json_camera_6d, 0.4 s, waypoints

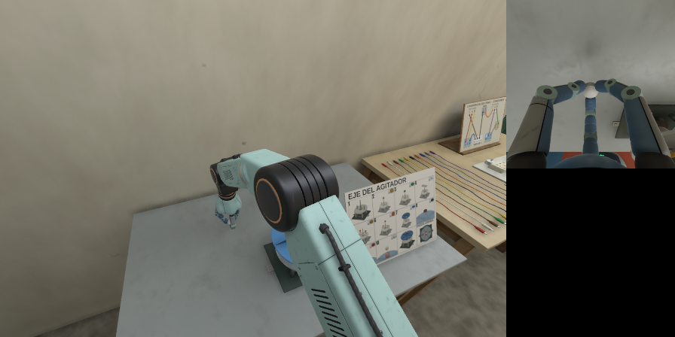R -89 208 780, 0 78 62, 99 10 -13, 18, tips 0 -17 146, 14 8 146, -15 9 146. Base. Camera 721, 0 -79 -61
{"arm": {"position": [-0.089, 0.208, 0.780], "rotation": [0.159, -0.615, 0.772, 0.987, 0.098, -0.126], "gripper": 0.018, "thumb": [0.000, -0.017, 0.146], "index": [0.014, 0.008, 0.146], "middle": [-0.015, 0.009, 0.146]}, "base": [0.000, 0.000, 0.000]}

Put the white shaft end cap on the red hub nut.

{"arm": {"position": [0.021, 0.149, 0.675], "rotation": [-0.270, -0.597, 0.756, 0.963, -0.170, 0.210], "gripper": 0.003, "thumb": [0.000, -0.004, 0.140], "index": [-0.003, -0.001, 0.136], "middle": [0.001, -0.001, 0.136]}, "base": [0.000, 0.000, 0.000]}
